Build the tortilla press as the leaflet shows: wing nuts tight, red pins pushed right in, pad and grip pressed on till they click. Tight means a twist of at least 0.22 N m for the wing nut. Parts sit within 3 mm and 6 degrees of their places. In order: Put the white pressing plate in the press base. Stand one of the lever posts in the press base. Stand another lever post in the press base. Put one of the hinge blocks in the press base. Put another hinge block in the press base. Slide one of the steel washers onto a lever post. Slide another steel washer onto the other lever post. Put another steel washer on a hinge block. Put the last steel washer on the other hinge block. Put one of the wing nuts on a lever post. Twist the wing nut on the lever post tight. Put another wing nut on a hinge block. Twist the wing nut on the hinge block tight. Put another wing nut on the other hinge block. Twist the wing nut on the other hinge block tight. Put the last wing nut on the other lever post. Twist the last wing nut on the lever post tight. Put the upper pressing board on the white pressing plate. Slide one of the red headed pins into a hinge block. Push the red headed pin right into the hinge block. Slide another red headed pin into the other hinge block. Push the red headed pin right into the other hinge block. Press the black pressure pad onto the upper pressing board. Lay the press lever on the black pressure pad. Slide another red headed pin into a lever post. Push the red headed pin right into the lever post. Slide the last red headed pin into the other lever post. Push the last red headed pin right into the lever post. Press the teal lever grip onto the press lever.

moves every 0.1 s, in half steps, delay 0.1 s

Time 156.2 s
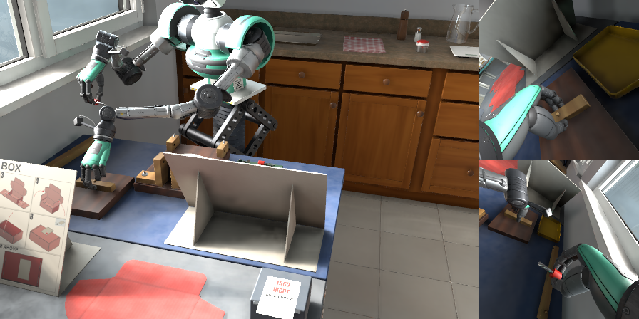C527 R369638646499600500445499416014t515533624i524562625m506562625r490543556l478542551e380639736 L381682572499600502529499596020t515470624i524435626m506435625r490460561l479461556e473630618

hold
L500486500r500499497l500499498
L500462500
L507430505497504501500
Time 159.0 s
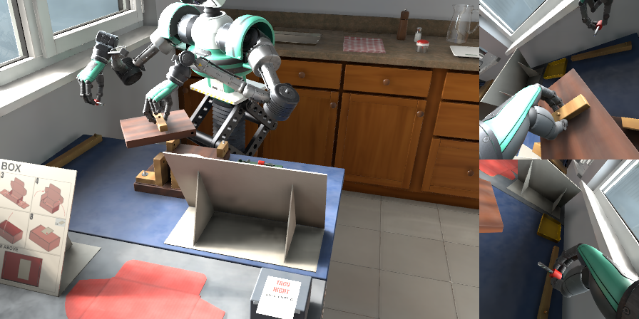C527 R370639645500600500446499416014t515533624i524562625m506562625r490543556l478542551e380639735 L434640607499600501594500533020t515470624i524435626m506435625r489458556l478458551e536625604

B485508531
B480511540
B476513549
B472515558
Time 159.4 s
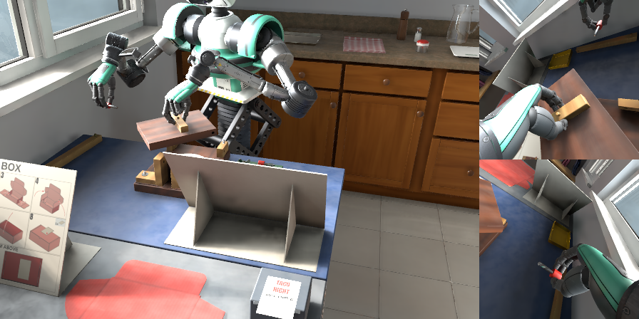C527 R388638635500600500456499410014t515533624i524562625m506562625r490543556l478542551e387639726 L456640605499600501590500544020t515470624i524435626m506435625r489458556l478458551e557625614

B469516566
B466517571
B463519576
B461520579
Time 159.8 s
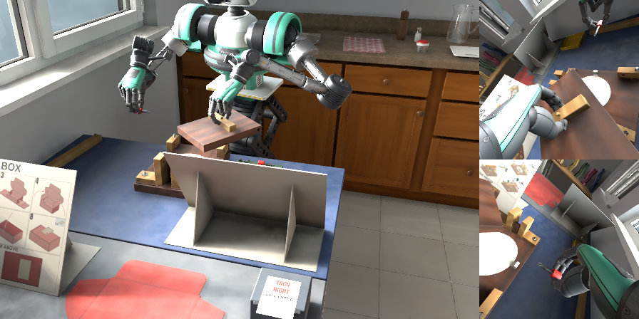C527 R422639622500600500476500403014t515533624i524562625m506562625r490543556l478542551e402639711 L495640607499600501579500562020t515470624i524435626m506435625r489458556l478458551e591625637

B460520581
B460519581
Li497520492m500514494r500499500 B462519579
B463519576
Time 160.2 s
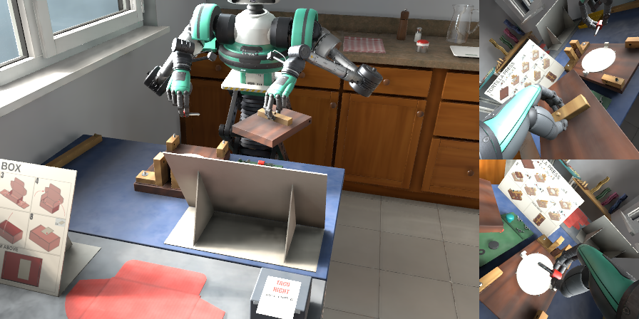C527 R464638617499600499500499400014t515533624i524562625m506562625r490543556l478542551e423639698 L538640619498600500562501579020t515470624i524435626m506435625r490457556l478458551e624625672

B465518572
B468516567
B471515560
B475514551
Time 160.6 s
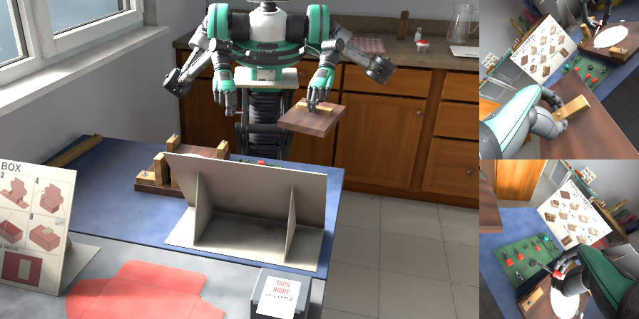C527 R499638620500600499520499402014t515533624i524562625m506562625r490543556l478542551e442639692 L571640638498600500545501590020t515470624i524435625m507434625r490457556l478458551e645625706

B480511542
B485508533
B489506522
B494503511
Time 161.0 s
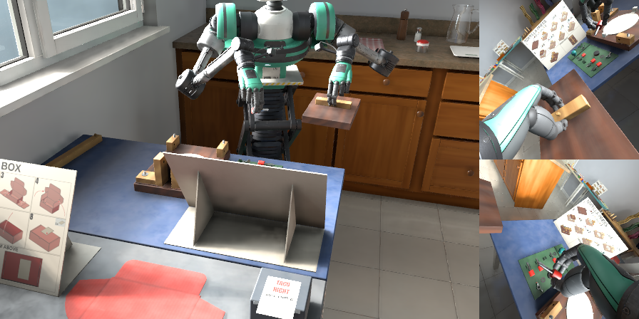C527 R516638625500600499530499404014t515533624i524562625m506562625r490543556l478542551e452639690 L586640649498600500535501594020t515470624i524435625m507434625r490457556l478458551e653625725

hold
hold
hold
Rt500517494m499492497
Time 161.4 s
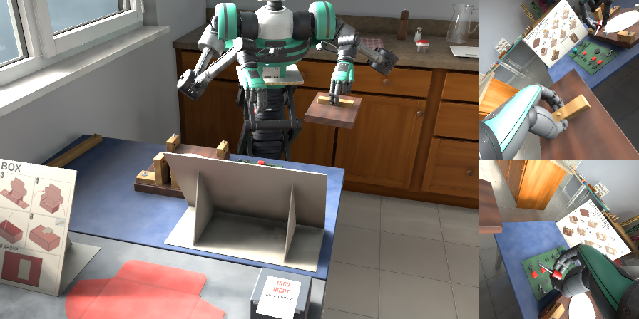C527 R516638625500600499530499405014t515533624i524562625m506562625r490543556l478542551e453639690 L586640650499600500535500594020t515470624i524435625m507434625r490457556l478458551e653625726

hold
hold
hold
R499502504500498500500 L503494503500502500500
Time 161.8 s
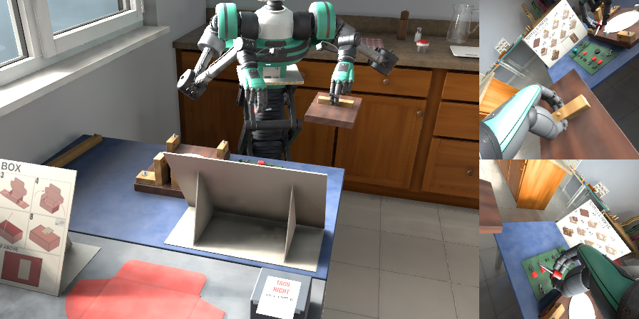C527 R516638625500600499530499405014t514533624i524562625m506562625r490543556l478542551e453639690 L586640650499600500535501594020t515470624i524435625m507434625r490457556l478458551e653625726

R499512521500484500500 L521500514500514500500
R501526540500468500500 L541506527500526500500
R501538558500454500500 L560510540500536500500
R500548566500446500500 L570512548500544500500
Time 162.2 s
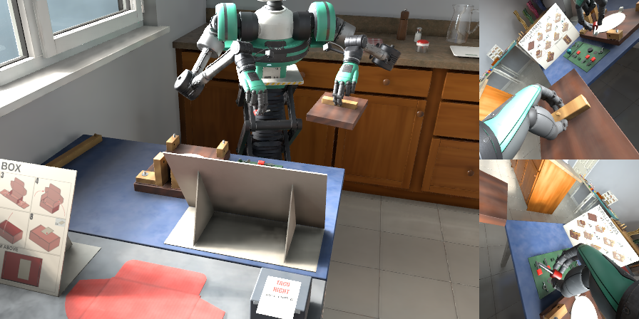C527 R516644632500600499550500413014t514533624i524562625m506562625r490543556l478542551e447642697 L594642655499600501550500587020t515470624i524435625m507434625r490457556l478458551e659619738

R500548568501444498500 L565516544498544499500
R500544561501448498500 L550522532498538499500e517446561
R498542554501454498500 L540528526500532500500e494528540
R499546557502452501500 L538542526502528501500e486562535
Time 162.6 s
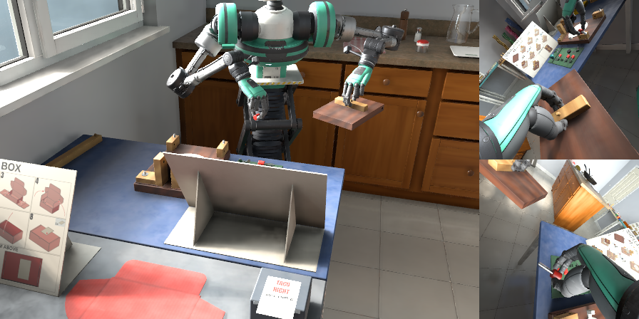C527 R516654645500600499579499438014t514533624i524562625m506562625r490543556l478542551e438643708 L606648662499600500572501569020t515470624i524435625m507434625r490457556l478458551e663609752

R500554572502440501500 L524568521500524500500e486548527
R501564583502430501500 L508592513500520500500
R496574583501430498500 L497602508500516500500
R489584575501440498500 L492602506500514500500
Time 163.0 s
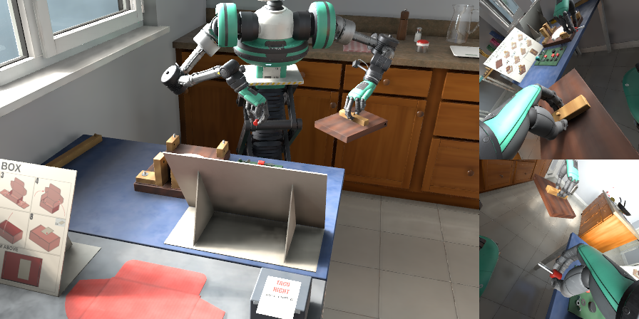C527 R516667662500600499598500482014t514533624i524562625m506562625r490543556l478542551e432642717 L609667666499600500582501557020t515470624i524435625m507434625r490457556l478458551e660618755

R482596557502458501500 L490602505500512500500
R478604539502474501500 L492602504500512500500
R474610527500486500500 L492604504500514500500
R471610522500492500500 L492604506497514501500
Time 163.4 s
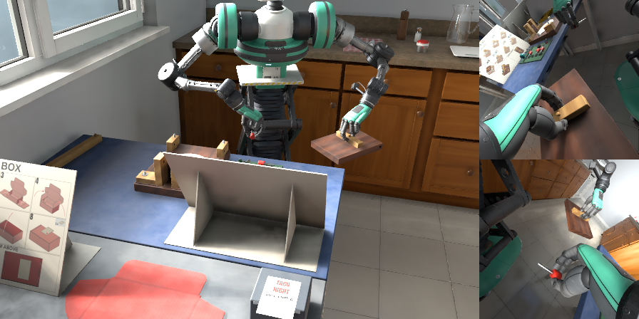C527 R512690671500600499600500504014t514533624i524562625m506562625r490543556l478542551e429642726 L607691666499600500587501549020t515470624i524435625m507434625r490457556l478458551e655629754

R472610520500494500500 L492602506497514501500
R473608518500494500500e512518527 L492600506500512500500
R471610517500494500500t502516495i499492498 L492602506500512500500
R470608519500494500500 L492596504498512499500t506468486
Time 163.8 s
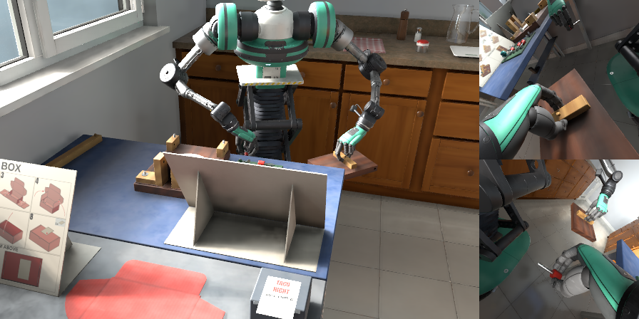C527 R506714675500600500600500509014t514533624i524562625m506562625r490543556l478542551e431645732 L605714667498600500592502540020t515470624i524435625m507434625r490457556l478458551e647641751

R473606518500494500500 L494576504498510499500
R475598517498496499500 L495552502498508499500
R478578514498496499500 L497528501
R485554512 L499508502
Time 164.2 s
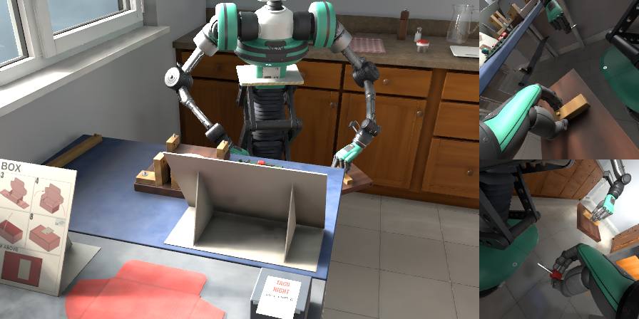C527 R501735678501600500599499513014t515533624i524562625m506562625r490543556l478542551e435649733 L604728667499600499594502535020t516470624i524435625m507435625r490457556l478458551e641647748

R492528506 L499498502
R495512502
R498504499
hold
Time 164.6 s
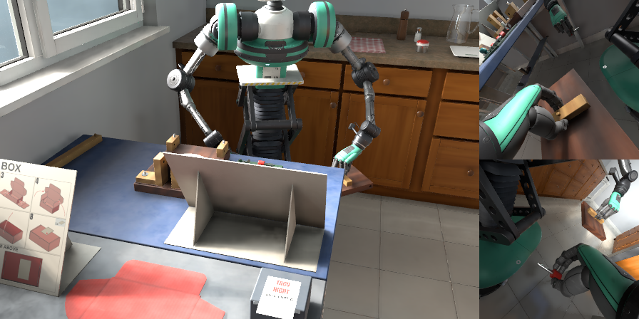C527 R499739679501600500599499513014t515533624i524562625m506562625r490543556l478542551e436650734 L604728667499600499594501535020t516470624i524435625m507435625r490457556l478458551e641647748

hold
hold
R499504502 L500500500
R499514504e500514500 L499510502e501514498
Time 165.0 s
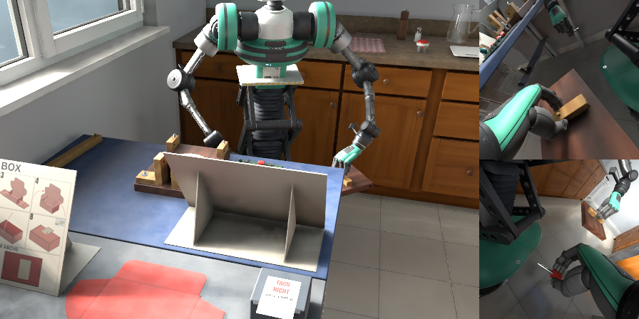C527 R499739679501600500599499513014t515533624i524562625m506562625r490543556l478542551e437651734 L604729667499600499594501535020t516470624i524435625m507435625r490457556l478458551e641647748

R501528504e497528497 L499524502501500503500e502530501
R501540503502500501500e495540496 L499538502e504542499
R500548500e496544492 L500544500500500500500e503546499
R499550502e498544493 L500546500e503546499
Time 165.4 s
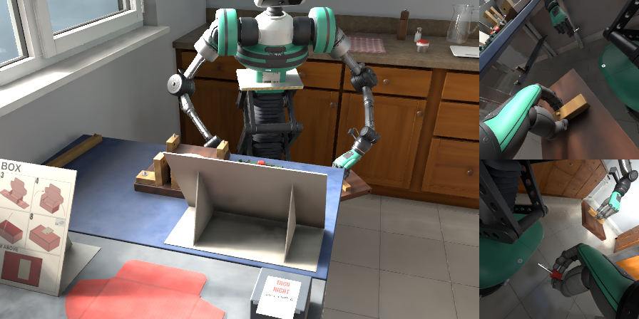C527 R500748679500600501599500513014t515533624i524562625m506562625r490543556l478542551e436658733 L604738668498600500594502535020t516470624i524435625m507435625r490457556l478458551e641655748

R499544502e496542494 L499540502500500500500e505542498
R497540501e493540495 L499536502e509540499
R497540501e491540495 L499536502e509540499
R499540502e494542494 L499536502e509542499
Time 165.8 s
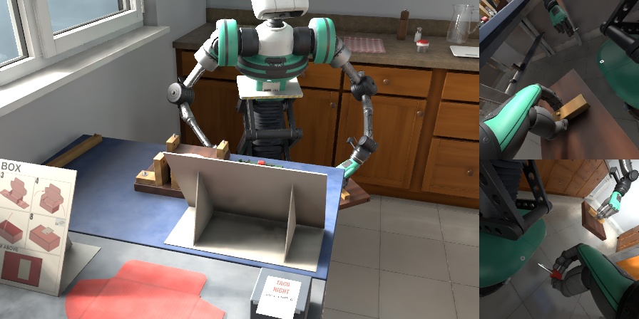C527 R499758680500600501599500513014t515533624i524562625m506562625r490543556l478542551e435667732 L604748668498600500594501535020t516470624i524435625m507435625r490457556l478458551e642665747

R500540500e494542494 L500536500e509542499
R500540500e493542491 L500536500e510542497
R500540500e491542490 L498536499e510540497
R500540500e491540490 L498534499e511540498
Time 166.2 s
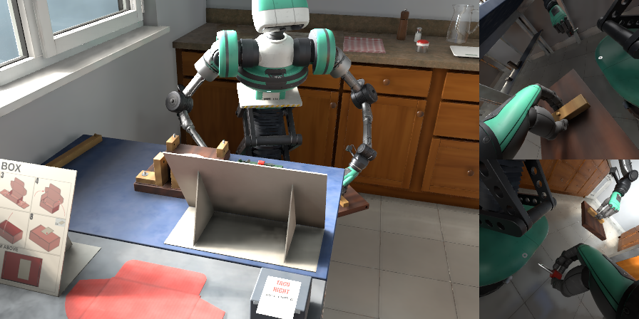C527 R499767680500600501599500513014t515533624i524562625m506562625r490543556l478542551e433676730 L604757668498600500594501535020t516470624i524435625m507435625r490457556l478458551e644674747

R500540500e491540490 L498534499e511540498
R500538500e491540490 L500534500e511540498
R500538500e491540490 L500534500t504468486m498513495e512540496
R501538498e489540490 L501532498e512538496
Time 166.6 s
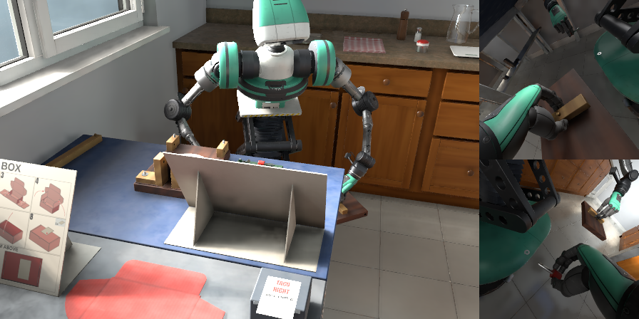C527 R500776680500600501599500513014t515533624i524562625m506562625r490543556l478542551e431685729 L604765668498600500594501535020t516470624i524435625m507435625r490457556l478458551e646682747

R499532496e486536487 L499526497e516534497
R499518496498498499500e481526487 L499514496497500501500e518524498
R499504496e486510491 L499500496e511512498
Re495500496 L501492498
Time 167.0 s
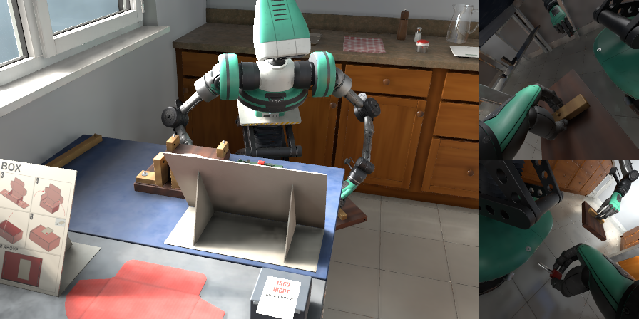C527 R499780679500600500599500514014t515533624i524562625m506562625r490543556l478542551e428690726 L604770667498600500594502535020t515470624i523435625m505435625r490457556l478458551e649688746

hold
hold
hold
Rt502516495i498491497m500492497 L476508496500508500500
